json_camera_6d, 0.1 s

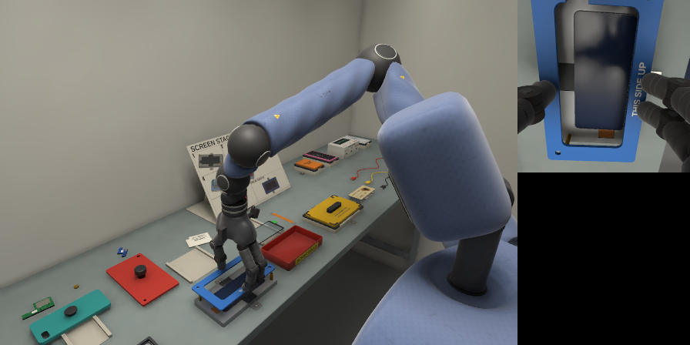R -55 254 853, 1 92 38, 75 25 -62, 80, tips 0 -58 177, 15 45 178, -15 45 178. Base. Camera 632, -1 -92 -39
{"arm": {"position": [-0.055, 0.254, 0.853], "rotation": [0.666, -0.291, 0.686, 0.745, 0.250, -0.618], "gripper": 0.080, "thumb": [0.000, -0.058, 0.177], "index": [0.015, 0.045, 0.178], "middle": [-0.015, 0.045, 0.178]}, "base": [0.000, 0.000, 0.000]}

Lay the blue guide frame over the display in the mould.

{"arm": {"position": [-0.054, 0.257, 0.852], "rotation": [0.666, -0.290, 0.687, 0.746, 0.244, -0.620], "gripper": 0.065, "thumb": [0.000, -0.037, 0.175], "index": [0.015, 0.030, 0.176], "middle": [-0.015, 0.029, 0.175]}, "base": [0.000, 0.000, 0.000]}
